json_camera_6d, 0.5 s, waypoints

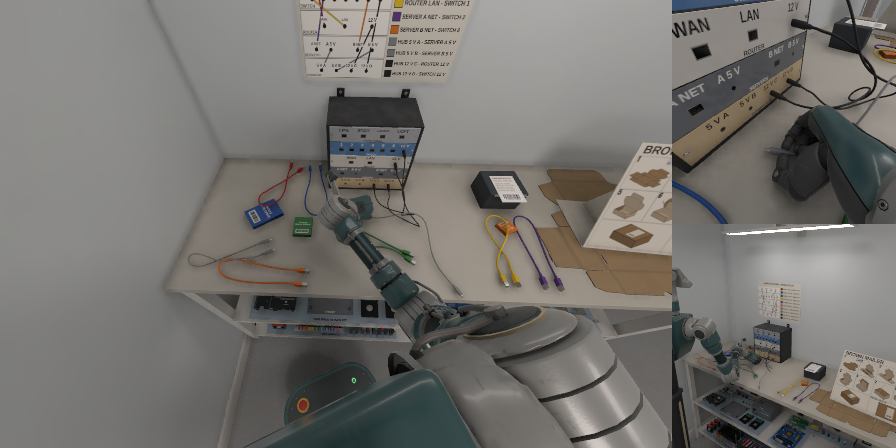R 64 -62 821, -16 4 99, 96 -24 16, 0, tips 18 35 106, 19 55 107, 7 44 73, -10 40 65, -21 39 58. Base. Camera 633, 0 -58 -82
{"arm": {"position": [0.064, -0.062, 0.821], "rotation": [-0.244, -0.970, -0.003, 0.957, -0.241, 0.159], "gripper": 0.000, "thumb": [0.018, 0.035, 0.106], "index": [0.019, 0.055, 0.107], "middle": [0.007, 0.044, 0.073], "ring": [-0.010, 0.040, 0.065], "little": [-0.021, 0.039, 0.058]}, "base": [0.000, 0.000, 0.000]}

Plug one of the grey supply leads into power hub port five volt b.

{"arm": {"position": [0.067, -0.075, 0.809], "rotation": [-0.239, -0.971, -0.003, 0.962, -0.237, 0.136], "gripper": 0.000, "thumb": [0.018, 0.037, 0.105], "index": [0.019, 0.052, 0.107], "middle": [0.007, 0.044, 0.067], "ring": [-0.010, 0.041, 0.059], "little": [-0.020, 0.039, 0.054]}, "base": [0.000, 0.000, 0.000]}
